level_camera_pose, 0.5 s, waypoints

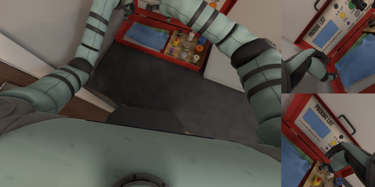R 133 385 494, 7 98 17, 41 -18 89, 20, tips 13 26 102, 17 56 104, 4 60 104. L -60 414 551, 5 99 12, -41 13 -90, 38, tips 13 -14 104, 18 -65 105, 3 -64 105. Base. Head 8 66. Camera 549, -2 95 30, 100 2 0
R533596373507598517541482589020t500500500i500500500m500500500 L485604388505599512459513410038t500500500i500500500m500500500 B500500500 E500500

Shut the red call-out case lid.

R535581378511596525540472587030t500491502i501505501m500501501 L482603379504599509459510409038
